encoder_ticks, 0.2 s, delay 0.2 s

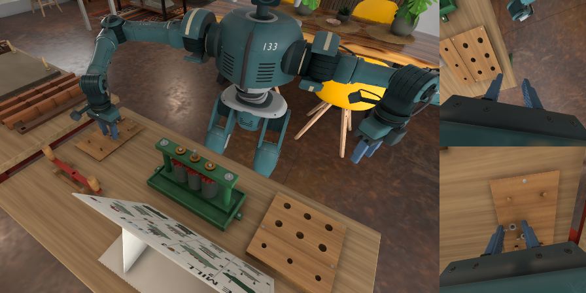R joints 76 82 -88 109 -97 80 32, 387 -420 851, 2 -2 -100, -7 -100 2, 37. L joints 100 90 -77 125 103 -108 -93, 308 385 1030, 1 0 -100, -77 64 -1, 41. Torso joints 354. Base. Camera 846 181 1475, -66 -24 -72, -38 92 5
2915,2977,1049,3283,942,2953,2407,37,3186,3072,1173,3467,3221,815,992,41,354,0,0,2048

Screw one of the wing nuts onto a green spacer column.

2950,2975,1061,3382,957,3005,2485,0,3181,3076,1168,3471,3215,824,990,41,359,0,0,2048
